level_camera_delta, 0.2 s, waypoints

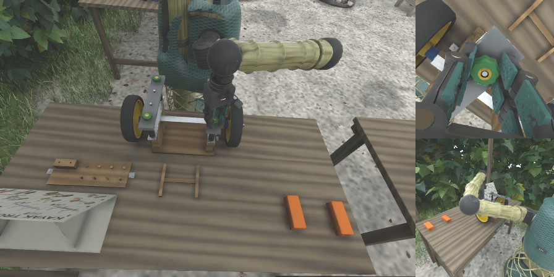R 62 511 442, 0 100 0, -90 0 -45, 29. Base. Camera 768, 6 82 57, 100 -8 0

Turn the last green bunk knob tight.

R500501499500503500490 B500500500
